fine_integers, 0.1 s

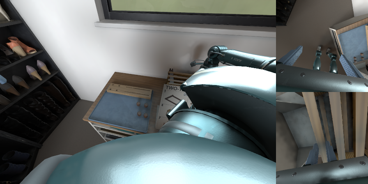R 146 -638 201, -10 14 -99, 57 -80 -17, 21. L 526 169 436, 0 0 -100, 0 -100 0, 110. Base. Head -42 47. Camera 88 -53 611, 51 -46 -73, -67 -74 0
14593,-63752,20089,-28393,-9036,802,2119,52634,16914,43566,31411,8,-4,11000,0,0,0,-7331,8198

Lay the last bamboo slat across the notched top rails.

14703,-63852,20081,-28401,-9029,796,19,52638,16925,43592,31412,8,-5,11000,2,-1,0,-7329,8198
